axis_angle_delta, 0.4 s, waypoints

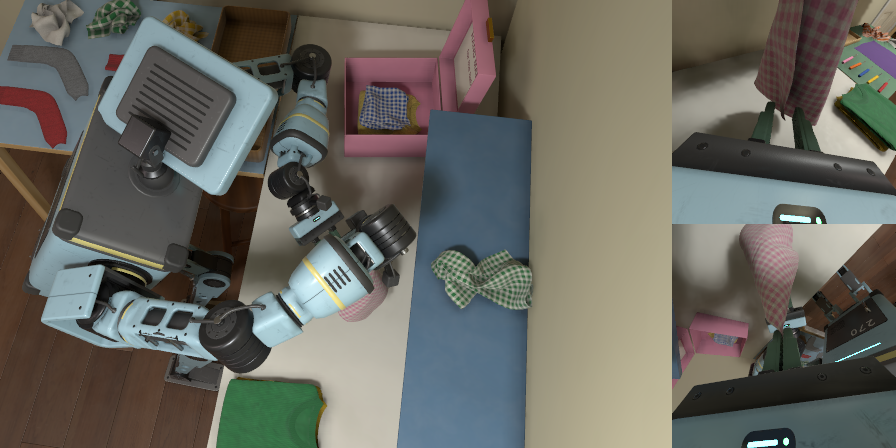R 522 -63 1154, -32 31 -90, -70 -71 0, 2. L 492 -23 952, 63 -60 -50, -70 -71 -1, 26. Base. Camera 578 -639 2399, -7 43 -90, 99 13 -1

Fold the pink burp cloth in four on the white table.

right position: 0.0 0.0 0.0; rotation: -0.05 -0.05 -1.00 0.1; gripper: 0.0
left position: 0.1 0.0 0.0; gripper: 1.9
